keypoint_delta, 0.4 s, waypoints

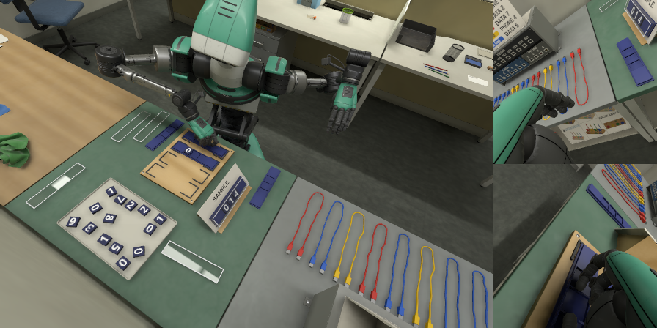R -104 803 682, -6 99 -8, 87 1 -50, 19, tips 17 23 107, 17 69 108, 6 45 63, -10 42 56, -22 41 51. L 377 605 673, 0 100 0, 25 0 97, 96, tips 15 12 123, 21 -106 124, 4 -106 125, -13 -107 122, -28 -104 102. Base. Camera 821, 7 81 59, 100 -9 0

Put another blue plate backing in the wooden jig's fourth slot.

R493503490529503514503502530t501510496i502489495m500499501r500500501l500500500 L500500500 B500500500
